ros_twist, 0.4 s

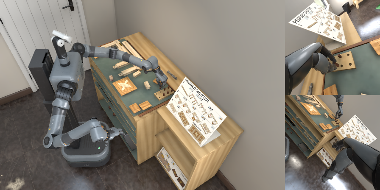R 372 -450 1004, 1 -1 -100, 70 72 0, 96, tips 17 -13 122, 29 106 123, 6 107 125, -18 107 121. L 727 65 927, 1 1 -100, -78 63 0, 0, tips 15 -36 123, 24 -56 125, 6 -44 66, -13 -40 59. Base. Camera 534 -1190 2294, 2 65 -76, 100 -4 0

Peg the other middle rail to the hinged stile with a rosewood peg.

right_twist: {linear: {x: 0.000, y: 0.000, z: 0.000}, angular: {x: 0.00, y: 0.00, z: 0.00}}
right_gripper: {position: 0.096}
right_thumb: {thumb_x: 0.000, thumb_y: 0.000, thumb_z: 0.000}
right_index: {index_x: 0.000, index_y: 0.000, index_z: 0.000}
right_middle: {middle_x: 0.000, middle_y: 0.000, middle_z: 0.000}
right_ring: {ring_x: 0.000, ring_y: 0.000, ring_z: 0.000}
left_twist: {linear: {x: -0.108, y: 0.191, z: 0.013}, angular: {x: 0.00, y: 0.00, z: 0.00}}
left_gripper: {position: 0.000}
left_thumb: {thumb_x: 0.000, thumb_y: 0.000, thumb_z: 0.000}
left_index: {index_x: 0.000, index_y: 0.000, index_z: 0.000}
left_middle: {middle_x: 0.000, middle_y: 0.000, middle_z: -0.006}
left_ring: {ring_x: 0.000, ring_y: -0.005, ring_z: -0.004}
cmd_vel: {linear: {x: 0.000, y: 0.000}, angular: {z: 0.000}}
